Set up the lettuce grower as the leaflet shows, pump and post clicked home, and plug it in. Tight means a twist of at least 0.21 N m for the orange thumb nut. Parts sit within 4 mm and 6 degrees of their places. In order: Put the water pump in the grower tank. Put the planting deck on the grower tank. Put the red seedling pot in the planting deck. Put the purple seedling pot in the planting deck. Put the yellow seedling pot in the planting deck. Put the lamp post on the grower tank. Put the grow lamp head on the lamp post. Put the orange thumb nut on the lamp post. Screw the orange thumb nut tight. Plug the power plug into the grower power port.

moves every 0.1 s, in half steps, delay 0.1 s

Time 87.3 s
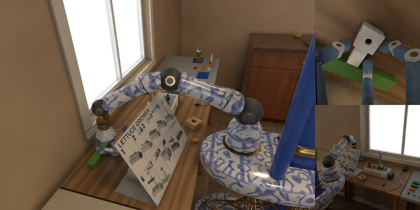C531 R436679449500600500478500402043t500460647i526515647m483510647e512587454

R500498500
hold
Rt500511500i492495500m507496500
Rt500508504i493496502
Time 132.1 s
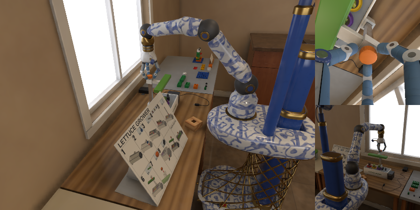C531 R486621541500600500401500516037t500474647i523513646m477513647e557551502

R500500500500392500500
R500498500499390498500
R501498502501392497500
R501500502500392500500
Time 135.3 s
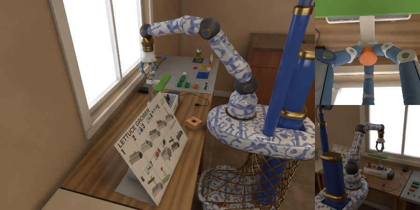C531 R486621541500600500418500443023t500482646i518508646m484513646e558550506

R499496503501610502500
R499496503501610502500e489506478
R501496502501608502500i473489483
R499496503501608502500
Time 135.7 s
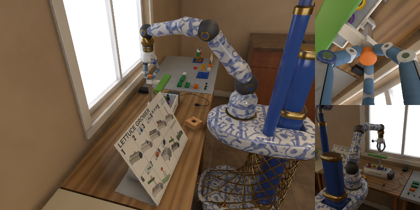C531 R486621541500600500402500520023t500482646i518508646m484513646e557551502

R499496503501608502500
R501496502501610502500
R501496502501610502500
R502496503501608502500i473490483m523482484e487512478
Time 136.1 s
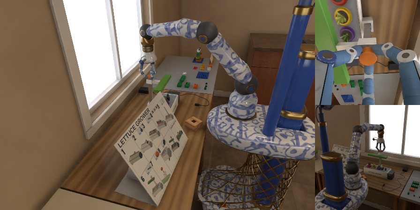C531 R486621541500600500446500584023t500482646i517508646m484513646e555553498

R502494503501608502500
R502494503501610502500
R504494502501610502500
R503494501503610501500
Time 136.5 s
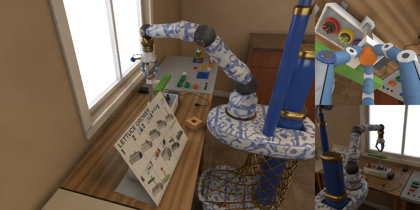C531 R486621541500600500522500597023t500482646i517508646m483512646e552555494

R503494501500610500500
R503494501500608500500e484518482
R504494500501608502500
R504494500501608502500
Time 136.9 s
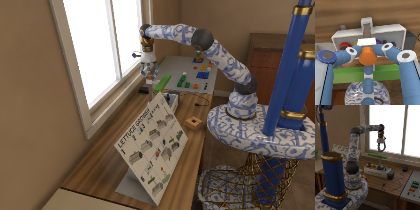C531 R486622541500600500586500552023t500482646i517508646m483512646e549559491

R504494500501610502500
R503494498500610500500e482524483
R503494498500602500500
R503494498500564500500
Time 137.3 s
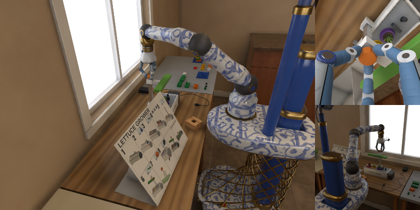C531 R486622542500600500597500475023t500482646i517508646m483512646e546562487

R503494498500524500500t501521488i473490483m523482484
hold
hold
Rt501516492i479492489m518486489
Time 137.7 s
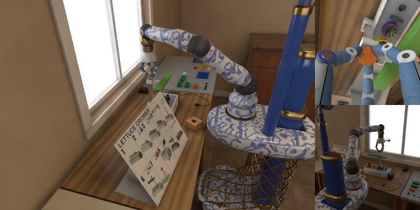C531 R486622542500600500590500457023t500482646i517509646m483512646e545564486

R502496499500496500500t500506498i492497497m506495497
Rt500499500i501500500m500501500
R501496497500490500500t500499500i501501500m499501500
R501498497499454498500t500499499i501501499m499501499
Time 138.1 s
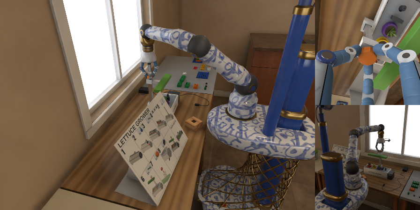C531 R486621542500600500591500458026t500480647i519509647m482513647e545564486

R502498499499414498500t500499499i501501499m498501499
R501498502499392498500t500496499i503502499m496502500
R502500499499388498500t500495500i503503500m496501501e514482512
R500500500500388500500m498500500
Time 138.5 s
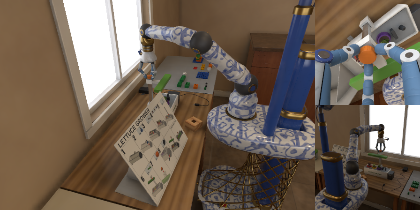C531 R486621542500600500598500520032t500476646i521511646m479514646e547561488

R500500500500390500500m499499500
R501498502500390500500
R501500502499390498500
R500500500499388498500e510490517
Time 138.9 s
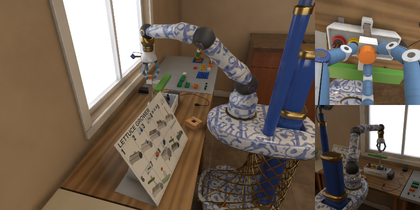C531 R486621541500600500553500585036t500473646i522513646m478513646e550557492

R500500500499388498500
R500498500500390500500
R501498502500390500500
R501500502499390498500
